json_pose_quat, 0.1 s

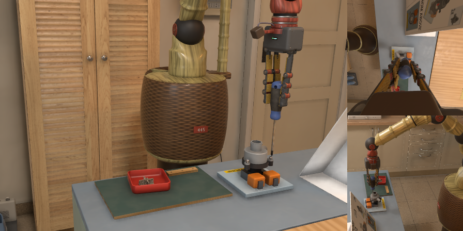R 693 2 245, -1 1 -100, 99 15 -1, 31. Base. Camera 1520 -568 445, -91 32 -26, 32 95 2
{"arm": {"position": [0.693, 0.002, 0.245], "rotation": [0.007, -0.652, -0.758, 0.000], "gripper": 0.031}, "base": [0.000, 0.000, 0.000]}

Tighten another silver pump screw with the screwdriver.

{"arm": {"position": [0.692, 0.002, 0.241], "rotation": [0.007, -0.566, -0.825, 0.002], "gripper": 0.021}}
